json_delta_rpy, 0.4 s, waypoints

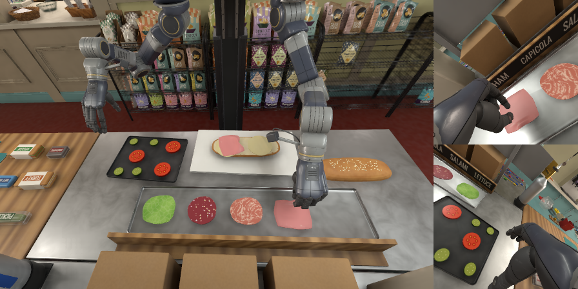R 400 -434 156, 0 0 -100, 100 -9 0, 96, tips 15 -12 123, 21 106 124, 4 106 125, -13 107 122, -28 104 102. L 658 192 66, 0 -1 -100, -100 5 0, 0, tips 14 -36 124, 16 -58 125, 6 -44 74, -10 -40 66, -21 -39 59. Base. Camera 941 6 617, -67 -7 -74, -5 100 -5

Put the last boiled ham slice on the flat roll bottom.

{"right": {"position": {"x": -0.2, "y": 0.0, "z": -0.2}}, "left": {"position": {"x": 0.1, "y": -0.1, "z": -12.1}, "rotation": {"roll": 0.3, "pitch": -0.3, "yaw": 3.7}, "thumb": {"thumb_x": 0.9, "thumb_y": -0.6, "thumb_z": 0.0}, "index": {"index_x": 0.1, "index_y": 1.2, "index_z": 0.0}, "middle": {"middle_x": 0.0, "middle_y": 0.0, "middle_z": -0.5}, "ring": {"ring_x": 0.0, "ring_y": 0.0, "ring_z": -0.4}, "little": {"little_x": 0.3, "little_y": 0.0, "little_z": 0.1}}, "base": {"forward": 0.0, "left": -0.1, "turn_left": 0.0}}
